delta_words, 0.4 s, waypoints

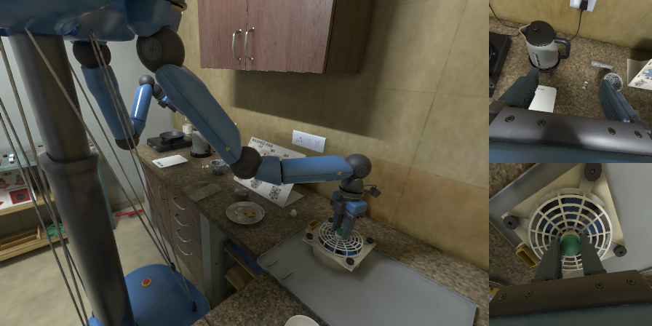R 328 476 598, 0 100 0, 39 0 -92, 31. L -370 239 1317, 53 71 47, 67 0 -75, 94. Base. Camera 1326, 1 39 92, 100 -3 0

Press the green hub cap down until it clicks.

R up 4 tipaway 0 open 15 L left 1 tipaway 0 B500500500
